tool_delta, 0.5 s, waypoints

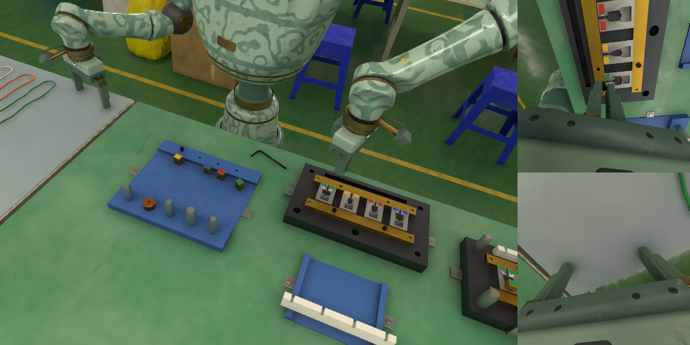R -411 630 851, 0 100 0, -80 0 60, 110. L 243 539 540, 1 100 0, -65 1 -76, 8. Base. Camera 644, 8 73 68, 99 -11 0

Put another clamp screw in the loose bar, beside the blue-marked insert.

R500500500 L589460506500500462492 B500500500
